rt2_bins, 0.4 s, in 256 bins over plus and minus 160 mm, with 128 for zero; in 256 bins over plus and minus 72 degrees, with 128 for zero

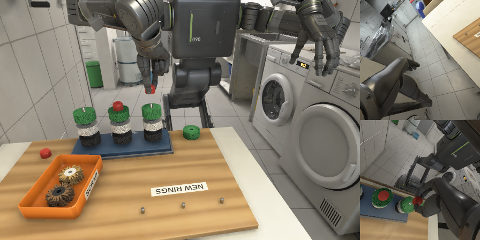R 446 -273 212, 0 0 -100, -96 28 0, 20, tips 14 28 124, 24 63 126, 6 63 126, -10 43 56, -22 41 51. L 481 184 259, 0 0 -100, -100 0 0, 96, tips 15 12 123, 21 -106 124, 4 -106 125, -13 -107 122, -28 -104 102. Base. Camera 1007 -305 421, -85 18 -49, 20 98 1

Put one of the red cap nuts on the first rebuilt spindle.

0 128 128 118 128 128 128 241 128 128 128 128 128 128 128 128 128 128 128 128 128 128 128 128 128 128 128 128 128 0 128 128 128 128 128 128 128 128 128 128 128 128 128 128 128 128 128 128
